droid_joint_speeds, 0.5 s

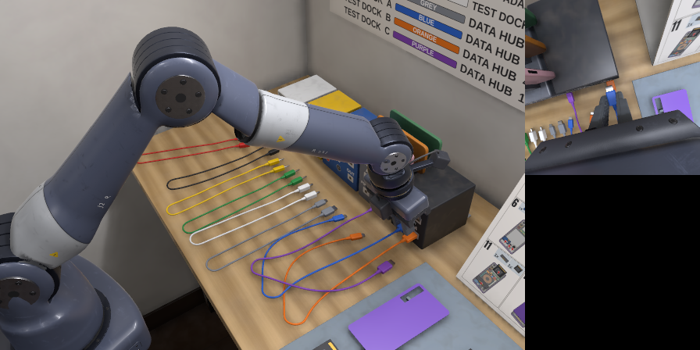R joints 35 54 64 6 46 -19, 583 -340 79, 27 -9 -96, -33 -95 0, 16. Torso joints 488. Camera -18 -600 771, 53 54 -66, 65 -75 -9

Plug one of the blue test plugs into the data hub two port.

[-0.01, 0.02, -0.05, -0.01, 0.03, 0.01, 1.00, 0.000]
